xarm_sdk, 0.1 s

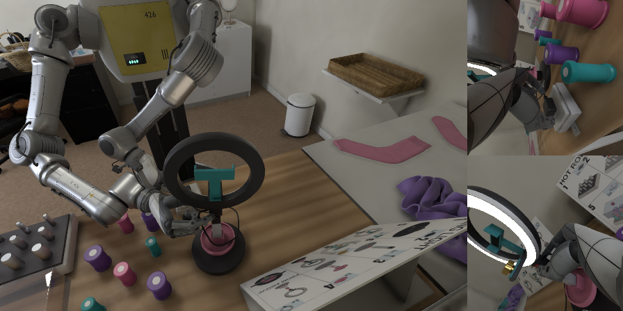R 721 24 958, 26 97 0, 97 -26 0, 9, tips 15 32 134, 17 68 135, 7 47 80, -11 44 71. L 525 -30 840, 4 70 -71, -100 0 -6, 36, tips 13 -18 133, 15 -92 135, 7 -48 72, -11 -46 64. Base. Camera 1039 -23 1405, -70 26 -66, 37 93 -3
right.set_servo_cartesian([720.7, 24.4, 958.2, -48.8, -89.7, -56.1])
right.set_gripper_position(77)
right.move_thumb(15.5, 31.6, 133.6)
right.move_index(16.9, 67.5, 134.9)
right.move_middle(6.7, 46.8, 79.6)
right.move_ring(-10.7, 43.5, 71.0)
left.set_servo_cartesian([524.6, -29.5, 840.3, -175.3, 44.7, -87.0])
left.set_gripper_position(292)
left.move_thumb(13.3, -17.9, 133.0)
left.move_index(15.3, -91.9, 134.9)
left.move_middle(7.0, -47.5, 72.2)
left.move_ring(-10.7, -45.5, 64.5)
base.move(0.0, 0.0, 0.0)

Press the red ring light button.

right.set_servo_cartesian([720.9, 25.3, 958.6, -38.7, -89.7, -66.3])
right.set_gripper_position(0)
right.move_thumb(15.7, 36.9, 132.3)
right.move_index(17.4, 62.6, 133.5)
right.move_middle(6.7, 46.8, 77.1)
right.move_ring(-10.7, 43.5, 68.9)
left.set_servo_cartesian([524.4, -29.5, 840.4, -175.5, 44.7, -87.1])
left.set_gripper_position(358)
left.move_thumb(12.1, -11.5, 133.4)
left.move_index(16.3, -93.8, 134.7)
left.move_middle(7.0, -47.6, 78.5)
left.move_ring(-10.7, -44.1, 69.8)
base.move(-0.1, 0.1, 0.0)
